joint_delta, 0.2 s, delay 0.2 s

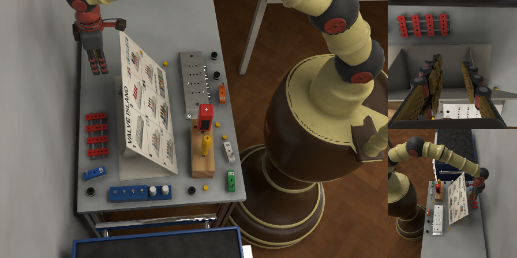R joints 10 38 13 65 0 64 -13, 751 -129 282, -1 0 -100, 6 -100 0, 30. Torso joints 310. Base. Camera 616 617 1280, -11 -45 -89, -99 10 7

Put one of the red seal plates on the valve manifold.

R473603499423501470522500
